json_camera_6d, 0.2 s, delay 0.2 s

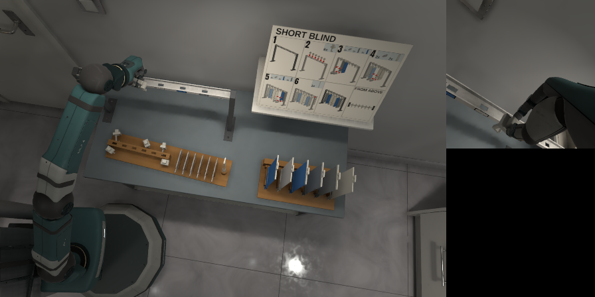R -266 -216 972, 7 29 95, 38 -89 24, 3, tips 16 33 125, 16 58 126, 6 45 64. Base. Camera 1316, 1 -27 -96
{"arm": {"position": [-0.266, -0.216, 0.972], "rotation": [-0.924, -0.343, 0.171, 0.377, -0.893, 0.244], "gripper": 0.003, "thumb": [0.016, 0.033, 0.125], "index": [0.016, 0.058, 0.126], "middle": [0.006, 0.045, 0.064]}, "base": [0.000, 0.000, 0.000]}

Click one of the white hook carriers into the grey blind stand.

{"arm": {"position": [-0.267, -0.216, 0.971], "rotation": [-0.923, -0.344, 0.173, 0.378, -0.893, 0.244], "gripper": 0.000, "thumb": [0.017, 0.042, 0.123], "index": [0.017, 0.050, 0.124], "middle": [0.006, 0.045, 0.064]}, "base": [0.000, 0.000, 0.172]}
